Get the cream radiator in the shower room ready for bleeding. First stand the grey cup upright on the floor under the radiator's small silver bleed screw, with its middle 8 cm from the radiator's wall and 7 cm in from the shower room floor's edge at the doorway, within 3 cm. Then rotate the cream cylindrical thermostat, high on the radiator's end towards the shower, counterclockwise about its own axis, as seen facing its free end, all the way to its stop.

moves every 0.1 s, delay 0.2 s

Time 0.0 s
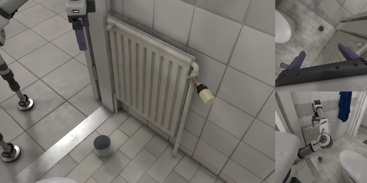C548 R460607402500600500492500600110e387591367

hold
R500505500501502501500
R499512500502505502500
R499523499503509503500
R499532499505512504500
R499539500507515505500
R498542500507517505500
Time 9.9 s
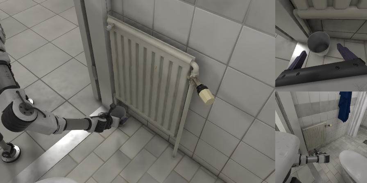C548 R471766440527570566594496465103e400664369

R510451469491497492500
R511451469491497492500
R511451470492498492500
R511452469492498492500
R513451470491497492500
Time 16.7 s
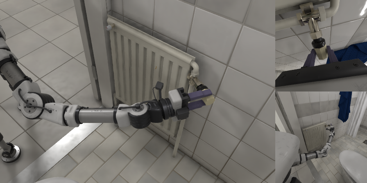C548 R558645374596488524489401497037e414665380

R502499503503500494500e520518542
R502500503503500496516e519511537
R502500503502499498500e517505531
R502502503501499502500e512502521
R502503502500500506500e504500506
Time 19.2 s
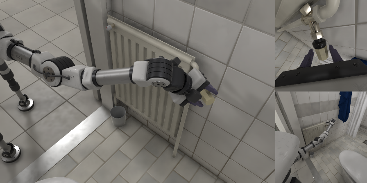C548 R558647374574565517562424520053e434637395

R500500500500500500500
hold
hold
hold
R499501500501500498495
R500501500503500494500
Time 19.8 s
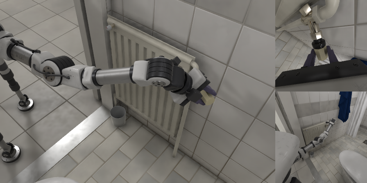C548 R558647375574565516562424521037e434637395

R500501500504500489500
R501501500506500484500
R501500500507500482500
R501500501507500481500
R501501501507501482500
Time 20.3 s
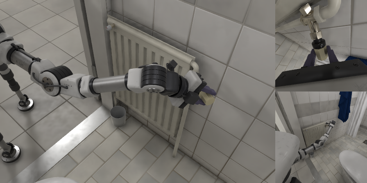C548 R558646375581556519553417518037e431648392

R501501501507501482500
R501501501507500482500e492532511
R501500501507500481500
R501500501507500481500
R500501501508500482500
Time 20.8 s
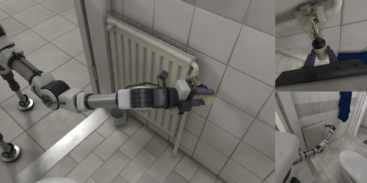C548 R559645375595521524520402507037e425666393

R500501501508500482500
R500501502507500482500
R500501501507501483500
R500500501505501487500e509506522
R500501502504500492500e511502522
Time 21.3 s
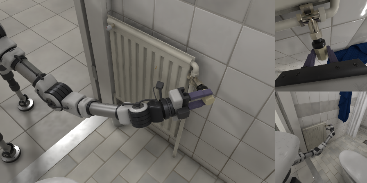C548 R559644374596486524486401496037e424676400

R500502502
hold
hold
R500502502501499500516
hold
hold
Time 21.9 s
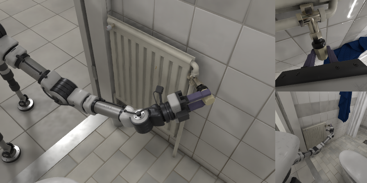C548 R558644374593472522473404491037e427677407

hold
hold
hold
R500500499500500501500
R500500499498500505500
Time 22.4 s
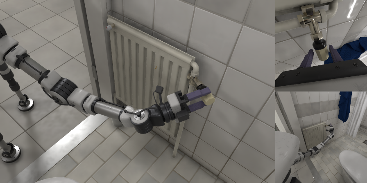C548 R558645375593471523473404490053e427677407

R499500499497500509500
R499501499495500514500
R500502500494500518500
R500501499494500519500
R499501500494500519500
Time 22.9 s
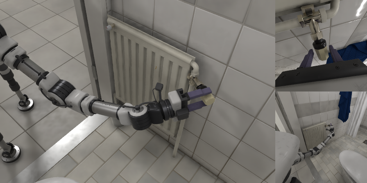C548 R558645375596486524487401495053e426677404

R499503500494500519500e505482490
R499501499493500519500
R500502500493500520500
R499502499493500520500
R499502500494500519500
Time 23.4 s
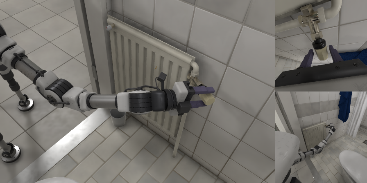C548 R558646375595521523520402506053e427669398

R499502499494500519500
R499501500494500519500
R499500500494500519500
R499501500495500516500
R499500499496500512500
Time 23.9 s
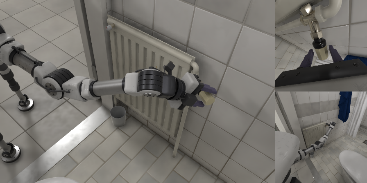C548 R558646374582553519551415517053e431652395

R499501499497500507500
hold
hold
R500500500500500500480
hold
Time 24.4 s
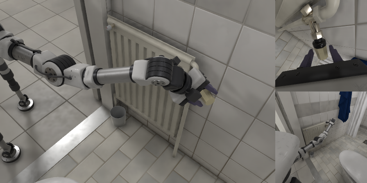C548 R558647374573566516563425521053e435638396

hold
hold
hold
hold
R499501500501500500500
R500501500502500496500
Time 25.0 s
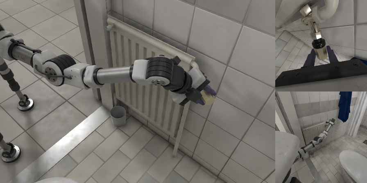C548 R558646374574566516562425521037e435637397

R500501500503500491495
R501501500505500486500
R501500501506500483500e491544499
R501500501507500482500
R501500501507500481500
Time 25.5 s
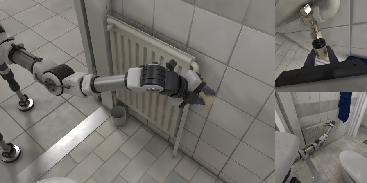C548 R558646374582553519551416517037e433647394

R501500501507500481500
R501500501507500481500
R501500501507500482500
R501500502507501482500
R501500502507501482500
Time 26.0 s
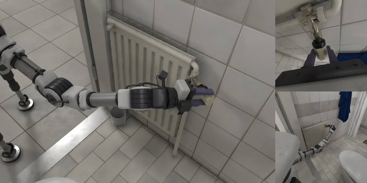C548 R558645374595521524520402507037e428666397

R501499502507500481500
R501499502507499481500
R501499502507500482500
R500499501506500485500
R500500501505500486500
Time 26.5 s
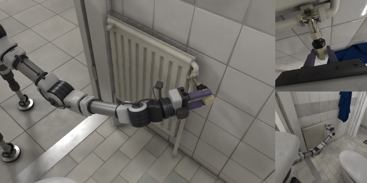C548 R558645374596487524488401496037e426676402

R499500501503500491500
hold
hold
R500501501501500499519
hold
hold
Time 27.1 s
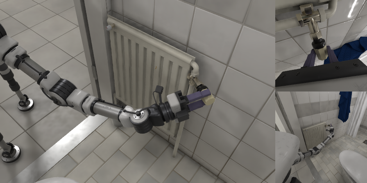C548 R558644374594472522474404491037e427677406

hold
R499499500
hold
R498500500500500500505
R491503498
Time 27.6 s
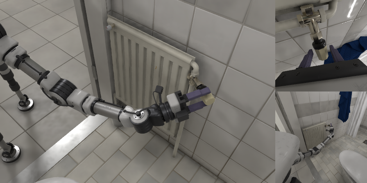C548 R558644375593472522473404490056e427678406

R484505496e492515503
R487505496e496511508
Re505502512
R499499501e510497513
R500499501e510496514
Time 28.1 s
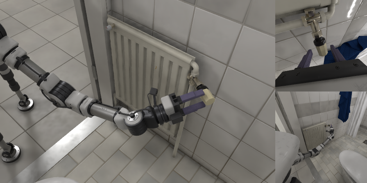C548 R553646373593472522473404490061e424682408

Re510495514
Re510494513
R490504498500499500517e503503512
R471509493e492518514
R466511491e491520516
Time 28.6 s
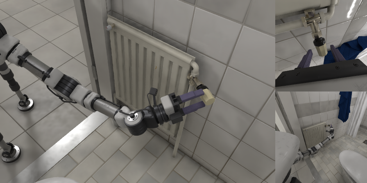C548 R553646373593472522473404490061e429680415

R479506495e499507516
Re508494513
R500499500e510490512
Re510490512
R490503499500500500522e504498512
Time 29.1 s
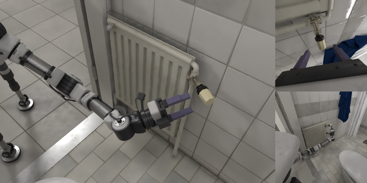C548 R543649371593471523473404490078e428685422

R472508494e493513510
R463512490500500500518e487519508
R468510492500500500500e492513508
R480505496e498505507
hold
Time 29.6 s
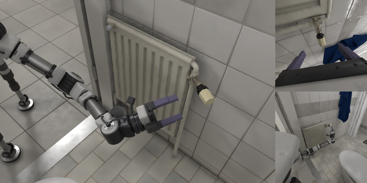C548 R533652368593472523473404490110e428687427

R498501500
hold
hold
hold
hold
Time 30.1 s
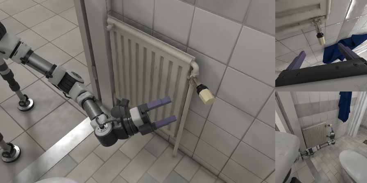C548 R529653368593471522473404490110e427688429

hold
hold
hold
hold
hold
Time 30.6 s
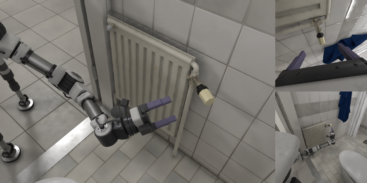C548 R529653368593471523473404490110e427688429

done
